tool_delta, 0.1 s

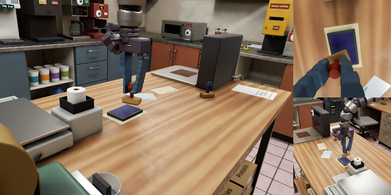R -47 267 757, 2 100 -1, -80 2 60, 24. Camera 361, 2 36 93, 100 -7 0

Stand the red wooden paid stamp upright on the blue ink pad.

R508519515498500500491
